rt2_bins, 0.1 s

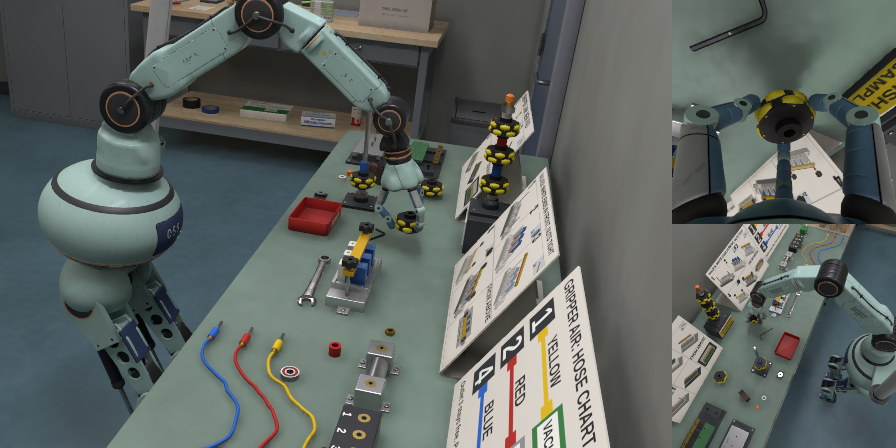R 629 36 77, 26 4 -96, 96 13 27, 62, tips 0 -39 146, 34 20 146, -34 20 146. Base. Camera 741 -1495 755, -16 89 -42, 97 21 8

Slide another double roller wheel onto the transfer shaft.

0 122 137 141 128 125 128 170 128 128 128 128 128 128 128 128 128 128 128 128
